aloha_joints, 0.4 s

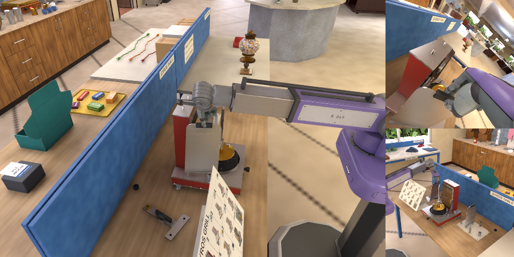R joints -11 97 177 -37 -103 94, 705 9 387, -1 0 -100, -1 -100 0, 6, tips 9 38 121, 23 57 122, 6 61 124, -8 29 64, -17 31 57. Torso joints 707. Base. Camera 549 905 1021, 18 -79 -59, -98 -22 -1
[-0.184, 1.696, 0.177, -0.647, -1.792, 1.645, 0.07, 0.009, 0.038, 0.121, 0.023, 0.057, 0.122, 0.006, 0.061, 0.124, -0.008, 0.029, 0.064, -0.017, 0.031, 0.057, 0.707, 0.000, 0.000, 0.000]

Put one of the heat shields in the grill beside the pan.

[-0.189, 1.678, 0.188, -0.642, -1.775, 1.662, 0.00, 0.015, 0.059, 0.112, 0.022, 0.052, 0.120, 0.005, 0.046, 0.116, -0.009, 0.029, 0.063, -0.016, 0.031, 0.057, 0.707, 0.000, 0.000, 0.000]
